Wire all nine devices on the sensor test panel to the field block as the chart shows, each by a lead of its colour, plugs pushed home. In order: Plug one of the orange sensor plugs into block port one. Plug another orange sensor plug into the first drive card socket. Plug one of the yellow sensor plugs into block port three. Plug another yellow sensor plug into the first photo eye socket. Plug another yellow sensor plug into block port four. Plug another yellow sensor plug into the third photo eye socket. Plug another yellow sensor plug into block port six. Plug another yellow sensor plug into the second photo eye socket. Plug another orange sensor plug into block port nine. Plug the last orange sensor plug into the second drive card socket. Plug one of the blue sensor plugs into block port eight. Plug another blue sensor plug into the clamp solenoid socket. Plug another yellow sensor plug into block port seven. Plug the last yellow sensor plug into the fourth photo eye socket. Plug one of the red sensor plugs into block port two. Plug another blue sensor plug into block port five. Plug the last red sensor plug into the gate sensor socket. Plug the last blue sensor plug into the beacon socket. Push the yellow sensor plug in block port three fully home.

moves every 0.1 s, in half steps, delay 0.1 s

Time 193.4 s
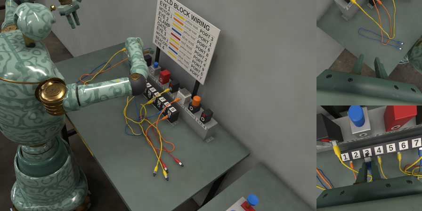C546 R499741533518597515564500423013e496687454 L404709589531594486457500410032e321688599

R512502508502500498500
hold
hold
hold
hold
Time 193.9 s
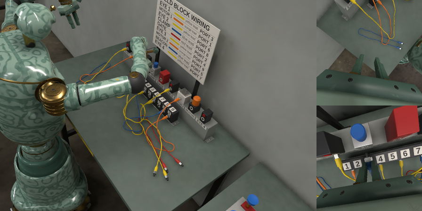C546 R505743538520597515561500421013e494689457 L404709588532594485457500410032e321688599

R504496502
R510496506500498502500
R512498510
R512498510500500500500
R516498512
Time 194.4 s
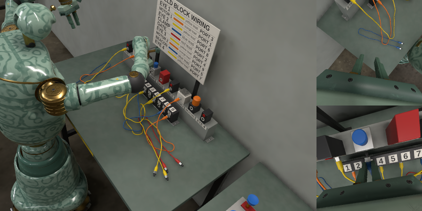C546 R507743540519597515562500421013e494689458 L404709589531594485457500410032e321688599

R518498512
R510498508
R506498504
hold
hold
R512496510496500504500
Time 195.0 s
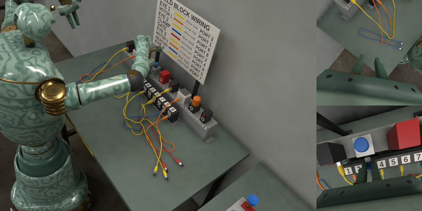C546 R510743542519597515562500421013e493690461 L404709588532594486457500410032e321688599

R518496514494500506500
R516500514504502494500
R510504510514500482500
R506502504510500488500
R500498500500500502500
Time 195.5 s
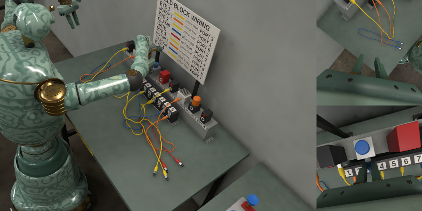C546 R511743543522596516562499421013e492690462 L404709588532594486457501410032e321688599

R500498502498500504500
R500498502
hold
hold
R500498502500500500519
hold
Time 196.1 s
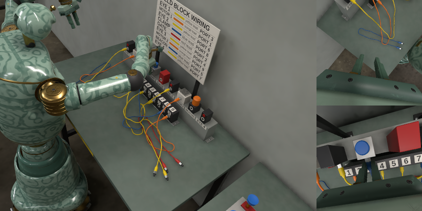C546 R511743543519597515561500421013e493690462 L404709588532594486457500410032e321688599

hold
hold
R494498496
R474486480500498500500
R454474458502494500500
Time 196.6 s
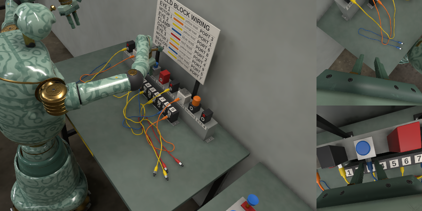C546 R510743543519597515562500421032e492690462 L404709589531594485457500410032e321688599

R446468428502474500500
R450474404500450502500
R473490398498428502500
R495506400498414502500
R506516404498410502500
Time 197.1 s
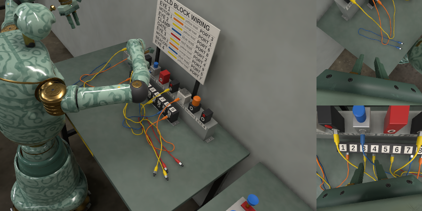C546 R500737526515597520580500440032e499688439 L404709588532594485457500410032e321688599

R510518406498408500500
R512518406498408500500
R512516404498408502500
R512516406498410502500
R512518406500408500500
